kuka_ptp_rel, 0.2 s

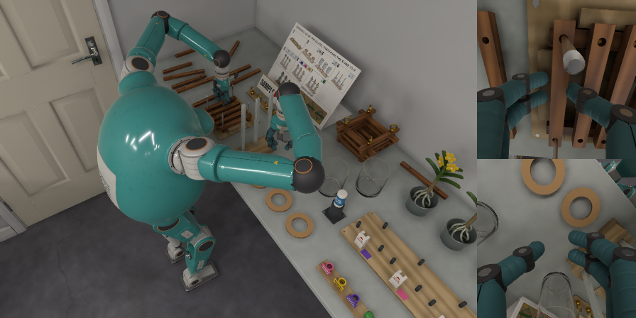R joints 100 83 -70 127 109 -91 -68, 351 -234 204, -1 -1 -100, -70 71 0, 25, tips 0 -22 146, 12 21 147, -12 20 146. L joints 82 72 -79 122 -95 78 -22, 384 231 40, 0 3 -100, 0 -100 -3, 18, tips 0 18 144, 12 -17 146, -12 -17 146. Torso joints 475. Base. Camera -240 -866 1178, 34 53 -78, 84 -54 1

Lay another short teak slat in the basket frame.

R: PTP_REL {A1 0.00, A2 0.07, A3 0.02, A4 0.11, A5 0.02, A6 0.02, A7 0.05}
R: GRIP(25.2)
L: PTP_REL {A1 0.52, A2 1.08, A3 0.89, A4 0.65, A5 1.24, A6 0.04, A7 -0.83}
L: GRIP(22.1)
